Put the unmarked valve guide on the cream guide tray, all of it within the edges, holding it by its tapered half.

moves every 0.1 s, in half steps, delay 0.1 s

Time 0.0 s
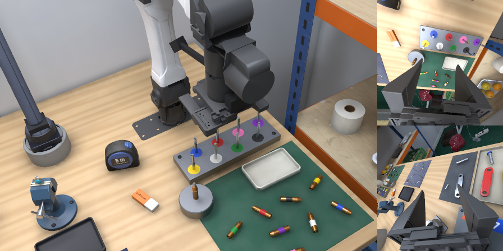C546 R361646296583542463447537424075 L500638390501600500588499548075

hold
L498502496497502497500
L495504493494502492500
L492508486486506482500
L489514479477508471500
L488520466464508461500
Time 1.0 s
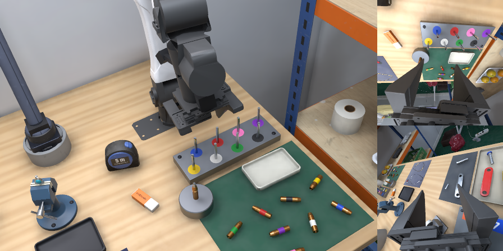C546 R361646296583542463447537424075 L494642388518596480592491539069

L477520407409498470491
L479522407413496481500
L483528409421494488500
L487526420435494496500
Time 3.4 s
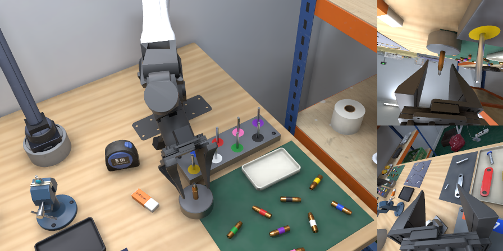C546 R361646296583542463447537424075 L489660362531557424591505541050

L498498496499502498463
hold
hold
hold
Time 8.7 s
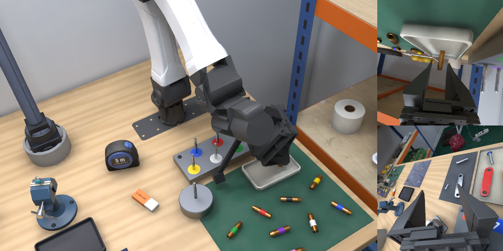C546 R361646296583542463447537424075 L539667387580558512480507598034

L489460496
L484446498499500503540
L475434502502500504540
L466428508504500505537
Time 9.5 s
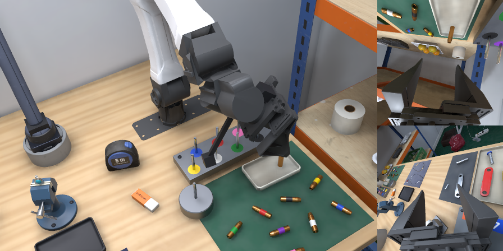C546 R361646296583542463447537424075 L534649383581558507483512598075

L475480522
L485490520507494501500
hold
hold
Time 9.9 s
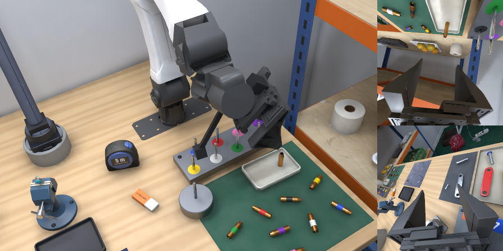C546 R361646296583542463447537424075 L530646385580560510482509598075

hold
hold
hold
hold
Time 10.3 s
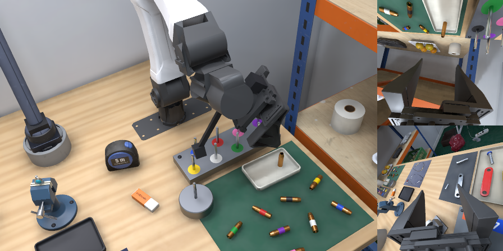C546 R361646296583542463447537424075 L530646386579560511481508598075

hold
hold
hold
hold
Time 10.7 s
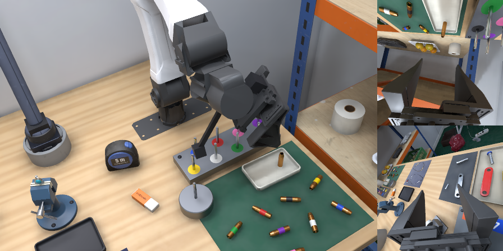C546 R361646296583542463447537424075 L530646386579560511481508598075

hold
hold
hold
hold
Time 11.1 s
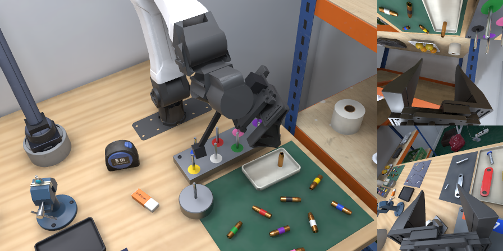C546 R361646296583542463447537424075 L530646386579560511481508598075

done
